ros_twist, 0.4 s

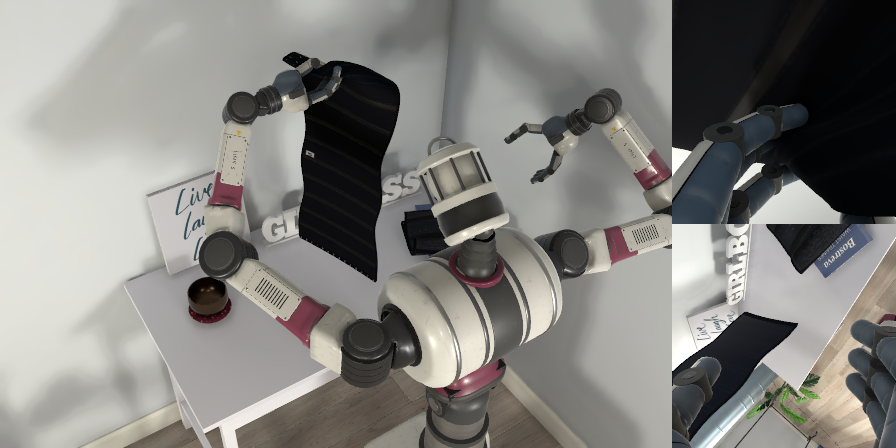R 378 -448 1233, 48 42 -76, -74 -26 -62, 98, tips 0 -59 146, 23 57 147, 0 57 147, -23 57 147. L 592 -20 1501, 1 -100 6, 42 6 90, 0, tips 0 6 143, 23 7 143, 0 -10 150, -23 12 141. Camera -673 724 2370, 64 -38 -67, -52 -85 -2

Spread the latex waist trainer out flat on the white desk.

right_twist: {linear: {x: 0.000, y: 0.000, z: 0.000}, angular: {x: 0.00, y: 0.00, z: 0.00}}
right_gripper: {position: 0.099}
right_thumb: {thumb_x: 0.000, thumb_y: 0.000, thumb_z: 0.000}
right_index: {index_x: 0.000, index_y: 0.000, index_z: 0.000}
right_middle: {middle_x: 0.000, middle_y: 0.000, middle_z: 0.000}
right_ring: {ring_x: 0.000, ring_y: 0.000, ring_z: 0.000}
left_twist: {linear: {x: 0.000, y: 0.000, z: 0.000}, angular: {x: 0.00, y: 0.00, z: 0.00}}
left_gripper: {position: 0.000}
left_thumb: {thumb_x: 0.000, thumb_y: 0.000, thumb_z: 0.000}
left_index: {index_x: 0.000, index_y: 0.000, index_z: 0.000}
left_middle: {middle_x: 0.000, middle_y: 0.000, middle_z: 0.000}
left_ring: {ring_x: 0.000, ring_y: 0.000, ring_z: 0.000}
